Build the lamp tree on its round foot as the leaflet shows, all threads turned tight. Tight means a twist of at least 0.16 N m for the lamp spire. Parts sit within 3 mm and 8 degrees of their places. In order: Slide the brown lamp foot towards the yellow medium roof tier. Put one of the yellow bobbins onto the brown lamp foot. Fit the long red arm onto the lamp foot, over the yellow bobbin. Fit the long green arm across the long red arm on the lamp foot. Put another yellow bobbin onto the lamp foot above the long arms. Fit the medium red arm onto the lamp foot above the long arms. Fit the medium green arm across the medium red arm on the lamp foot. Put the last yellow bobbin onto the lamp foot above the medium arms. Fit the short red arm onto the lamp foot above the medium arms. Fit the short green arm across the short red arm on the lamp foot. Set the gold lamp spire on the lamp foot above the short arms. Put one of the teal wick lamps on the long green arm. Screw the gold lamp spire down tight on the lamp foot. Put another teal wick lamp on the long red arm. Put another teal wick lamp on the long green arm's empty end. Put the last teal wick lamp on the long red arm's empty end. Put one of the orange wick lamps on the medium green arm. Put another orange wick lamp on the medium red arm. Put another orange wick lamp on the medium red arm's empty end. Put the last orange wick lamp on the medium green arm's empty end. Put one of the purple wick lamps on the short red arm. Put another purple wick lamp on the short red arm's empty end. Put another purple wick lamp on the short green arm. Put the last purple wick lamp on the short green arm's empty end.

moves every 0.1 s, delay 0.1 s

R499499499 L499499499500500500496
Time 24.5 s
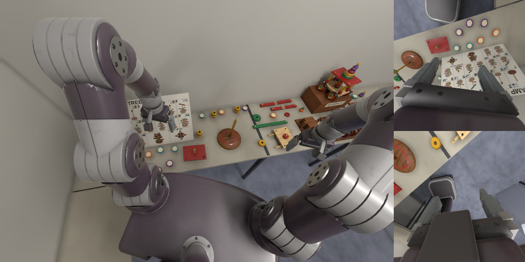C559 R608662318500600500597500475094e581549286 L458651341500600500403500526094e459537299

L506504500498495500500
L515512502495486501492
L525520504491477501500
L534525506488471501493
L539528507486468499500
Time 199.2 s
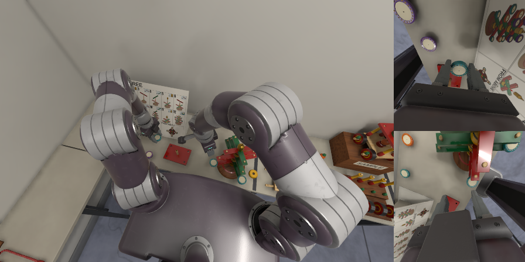C559 R509665326515599507539501408056e525553286 L445699351518598490544501590039e444579328

R532471529499484503500 L552482479500514499500
R544484526499485502500 L552482479500515499500
R551494522499487502500 L552481480499515499500
R554503518499487501500 L552483481499515499500
R554510514499487501500 L553485483499515499500
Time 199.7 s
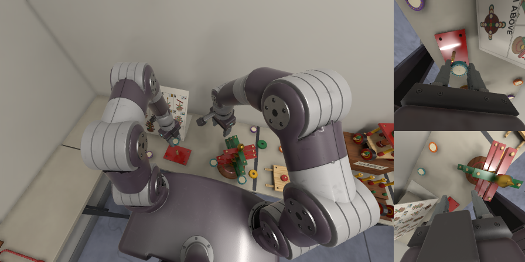C559 R528652342507599508563501423056e540548289 L474689341514598486568501574039e466568320

R553517510499487501500 L554489487499515499500
R551524507499487501500 L556493492500514499500
R549530503498487501500 L556497498500514498500
R546535500498488500500 L556498505499515498500
R544538498499488500500 L554499513499515499500
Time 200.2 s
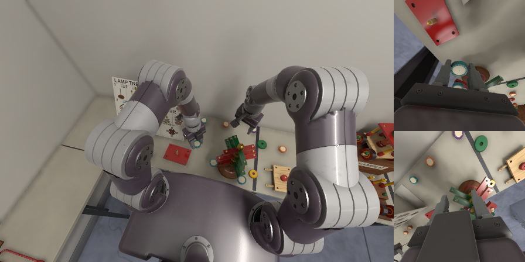C559 R552662346503600506578501438056e550553296 L499685337510598483583501556039e480567317

R543539497499488500500 L552499521500515499500
R543539496498488500500 L550499527500514499500
R543539496498488500500 L548500530500514499500
R543538496499488501500 L543501524500513499500
R542538496499488500500 L536503512501511499500
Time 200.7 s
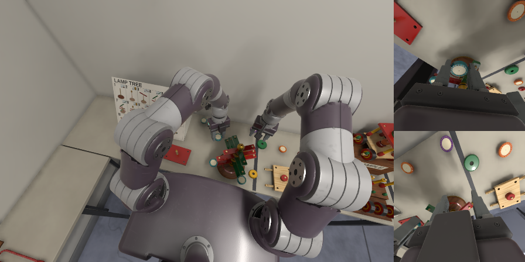C559 R574682346501600503590501456056e564566306 L525685348505598479595502532039e495576322

R538535496498489500500 L525505498501507499500
R531529496499491500500 L514507485
R521519497499495499500 L505506483
R509509497500498499500
hold
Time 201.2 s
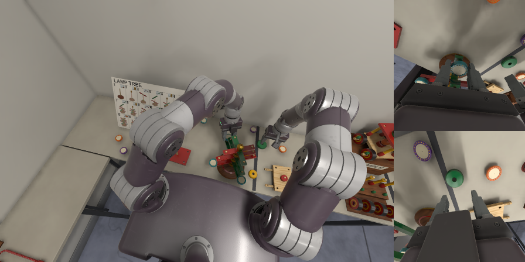C559 R592698344499600500596501472056e577581310 L536688347504598480598501521039e502582321

L499499500
hold
hold
hold
R498499500 L497499500
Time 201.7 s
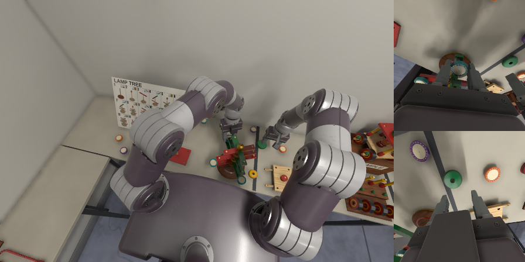C559 R593699344499600501596501473056e578581310 L537688346504598479598501521039e502582321

hold
hold
L499500499
hold
hold
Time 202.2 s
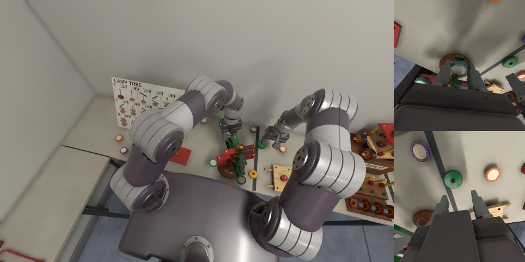C559 R593699344499600501596501473056e578582310 L536688346504598479598501521039e502582321

L499502498
L498506498
L498509498
L499509499
hold
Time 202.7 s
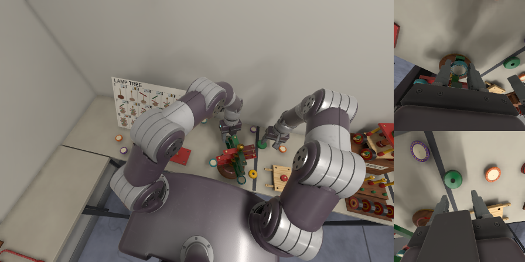C559 R592699344499600501596501473056e578582310 L536691346504598479598501521039e503584321

hold
hold
hold
hold
L498500498500500499517
hold
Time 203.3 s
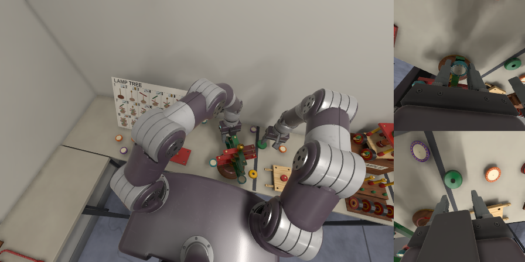C559 R593699344499600501596501473056e578582310 L536692346504598479598501521039e503585321

L499499499500500500500
L499499500
R497499500500499500500 L498497501
R487499506500495500500 L494488506
R475498512500491499500 L487478510500498500500
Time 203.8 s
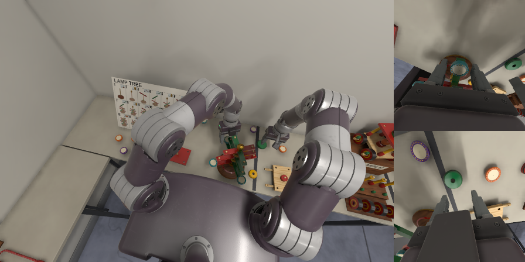C559 R592699345499600500597501474056e576582311 L536692346504598479598501521056e502583322

R463498519500487499500 L471478510501495500500
R455499523500484500500 L456483508502492500500
R451499524500482500500 L447487505502491501500
R451498525501482500500 L444488504502490501500
R452499525502482501500 L442491504503489502500
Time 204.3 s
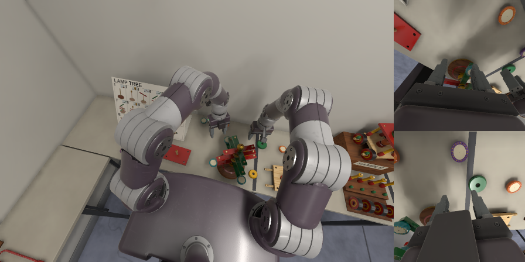C559 R574699354500600500600500497056e565583316 L520683350506598482595500531056e492574322

R452499526503482501500 L441493504503489502500
R452499526504482502500 L441495504502489502500
R451499527505482502500 L441498504502489502500
R451499528507482503500 L441501504502489503500
R451499527508482504500 L442505503502490503500
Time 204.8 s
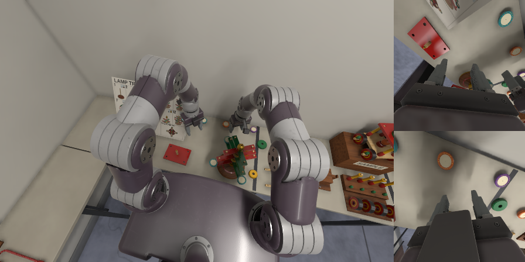C559 R549698368499600504596500529056e550588320 L490680353508599488587499549056e474566321

R452498527509483505500 L442508503502490503500
R451498527510483506500 L442511503502489503500
R450498528511482507500 L443513504503489503500
R451499527510482507500 L443515504503489503500
R456499524509484507500 L444516504502489503500
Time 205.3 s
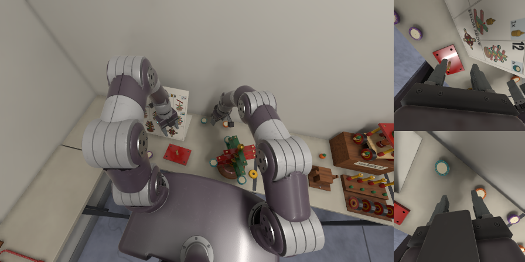C559 R523698382487598517582500558056e539594322 L460685355507600493576500565056e458567323

R464502520508487507500 L444516504502489503500
R478509512505492505500 L444515503502490503500
R491515505 L444515503502489503500
R498512501501499501500 L443515503502489504500
L444515503502490504500
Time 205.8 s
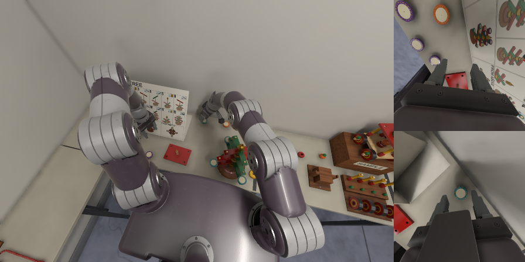C559 R508702390476594523569500572056e534605323 L431693357505600497562500578056e441575325

L448514503502490503500
L454515503502491503500
L470519501501494503500
L487521500
L497514500
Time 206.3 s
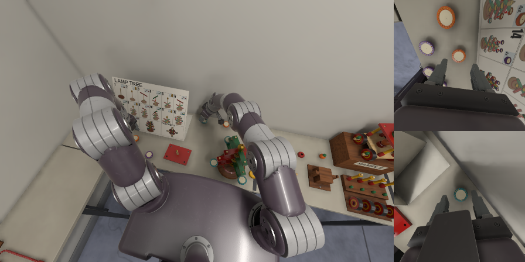C559 R508703391475594524569500572056e535606323 L407702358501600499549500587056e427585326

L500505499
hold
hold
hold
hold
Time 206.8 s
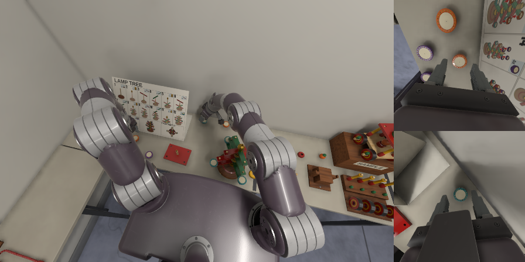C559 R508703391475594524569500572056e534606323 L406706358500600499549501587056e426588327

R501499499 L501499500
R502499499 L502498500
L502498499
hold
hold
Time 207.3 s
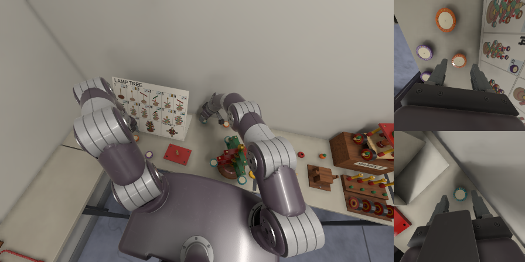C559 R508704391475594524569500572056e535606323 L407705358500600499549501587056e426588327

hold
R501510498
R501521498
R501524498
R501520499
R501511499
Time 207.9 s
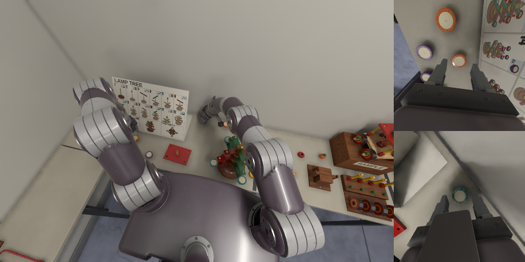C559 R508712390475594523569500572056e535615323 L407705358500600499549501587056e426588327

hold
R501499499
R501499499501500500475
hold
hold
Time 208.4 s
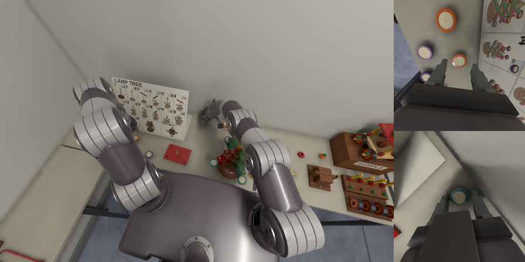C559 R508714391475594524569500572045e535616323 L407705358500600499549501587056e426588327

hold
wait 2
R503486497500499500500
R508473495500497500500
R522470490500493500500
R537476484499489500500
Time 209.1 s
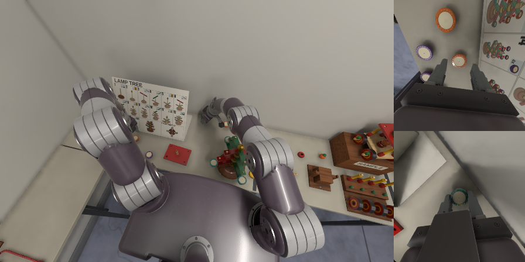C559 R510709390475594524568499573039e536610323 L407705358500600499549501587056e426588327

R547482480499486500500
R551486478499485500500
R551488476499484500500
R551487475500484500500
R549487472500484500500 L500499499
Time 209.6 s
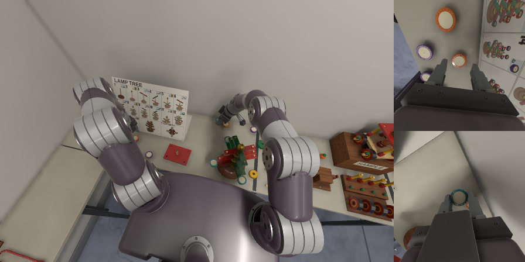C559 R534699380469594517546499589039e554595320 L406705358500600499549501587056e426588327

R547487468499483500500
R544487464499483500500
R542487460499483499500
R537487456499483499500
R533487453499483500500
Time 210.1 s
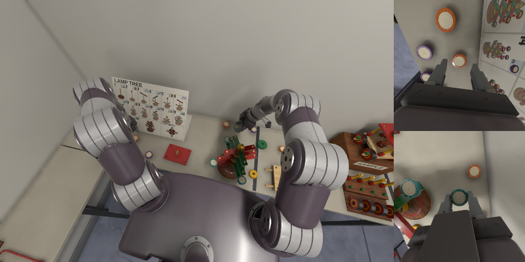C559 R555693365467594508521499598039e565588314 L406705358500600499549501587056e426588327

R530487450499484500500
R528487448499484500500
R526488448499484500500
R524489449499484500500
R514493456499487500500
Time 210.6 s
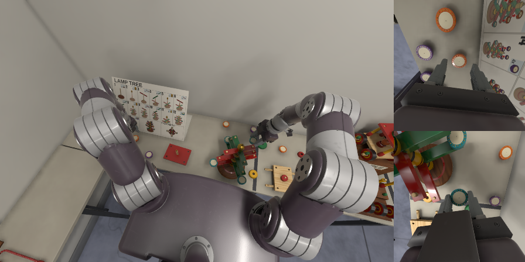C559 R571687341466594499493499600039e574577303 L406705359500600499549501587056e426588328

R502497466499490500500
R490502478
R483505488
R487505495500499500500
hold
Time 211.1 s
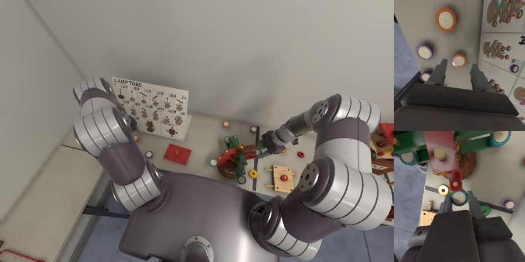C559 R570686326467594493479500598039e574573298 L406705359500600499549501587056e426588328

hold
hold
R501503499 L501510498
R500507499 L500521498
R500510499 L500526499
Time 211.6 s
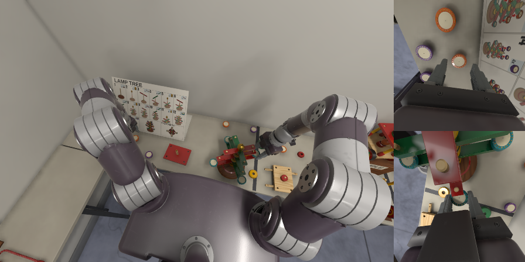C559 R569688326467594493478499598039e574573298 L406707359500600500549501587056e425589328

R500509499 L500521500
L501512499
R500501498
hold
L500498499500500500475
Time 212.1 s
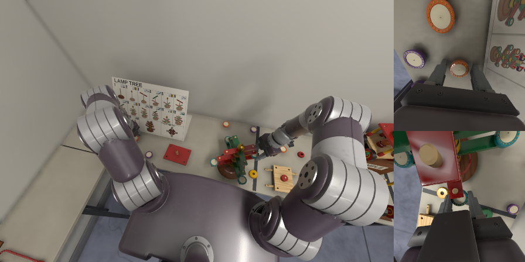C559 R569691326467594493478499598039e575576299 L406716358500600499549501587056e424597330

L500499499
hold
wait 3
R500500500
R500500501500500500517
hold
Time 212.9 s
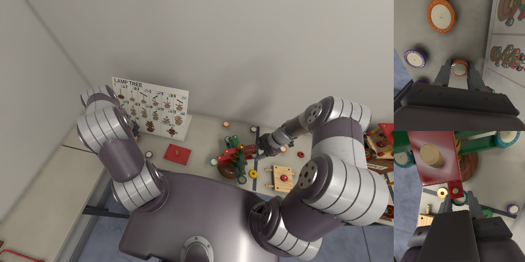C559 R569691326467594493478500598039e575576299 L406716358500600499549501587039e424597330

hold
R500499499
R501498499 L501497499
R507490502501502499500 L503486499
R516483506501504497500 L508474499501501500500
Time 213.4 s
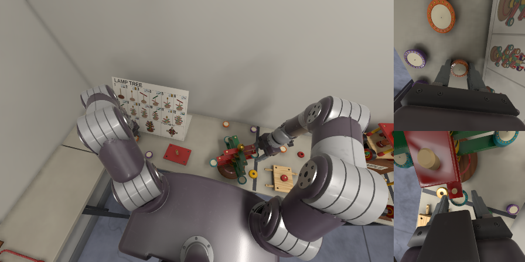C559 R569691326467594493478500598056e575576299 L406716358500600499549501587039e425597330

R527485515501511492500 L524470497500504500500
R535493524501519487500 L540474495500507500500
R539499530500524484500 L550479495500510500500
R539502531499525482500 L554482495499510499500e534480497
R533502526499522484500 L555484494499510499500e535483494
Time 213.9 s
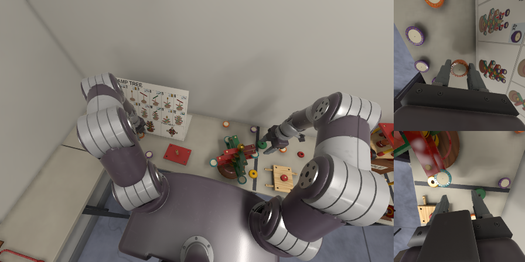C559 R583686336482598500503500600056e576573300 L420703358499600500556500583039e435583328

R525502519499517487500 L555484493499510499500e535484494
R514500510499509492500e499505506 L555484493500511499500e534484496
L555484494500511499500
L555485494500510499500
R500500499 L555484494499510499500
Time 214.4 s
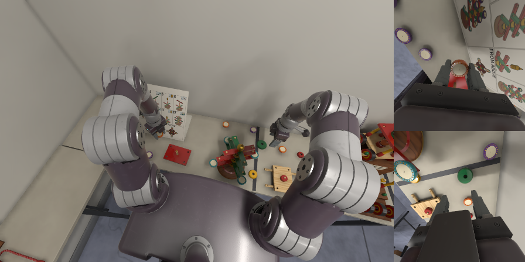C559 R593688344500600500527500596056e575576304 L449696355499600500571501571039e453575325

L555484494499510498500
L555484495500511498500
L554484494500510499500
L554484495500510499500
L555484494499510499500
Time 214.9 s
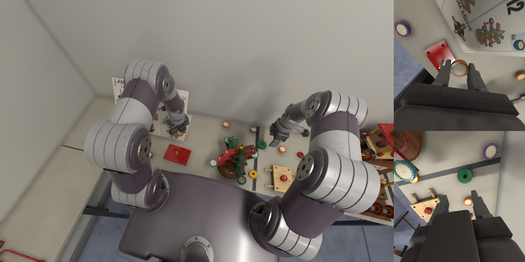C559 R593688344501600500527500596056e575576304 L477688353499600500582501557039e470568320

L555484494499511499500
L555484494499511499500
L555484495500510499500
L555484495500510499500
L554484494499511499500
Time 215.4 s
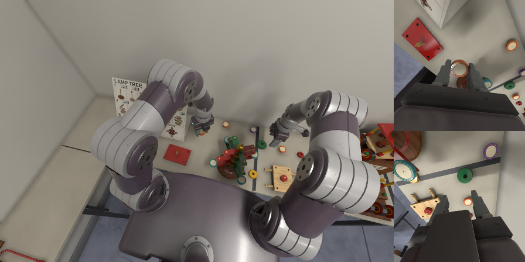C559 R593688344500600500527499596056e575576304 L508679351499600500592501539039e488565314

L554484494499511499500
L553485494500510499500
L545490489500508499500
L534496483500506499500
L521501479
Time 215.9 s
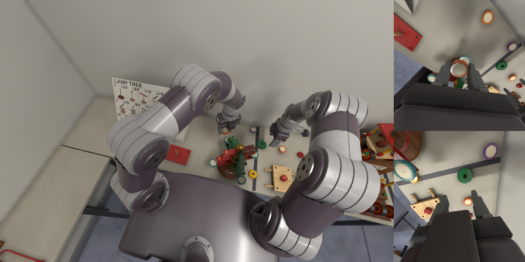C559 R593688344500600500527499596056e575576304 L531673348499600500597501524039e497566311

L510505479
L503504486
hold
L499499499
hold
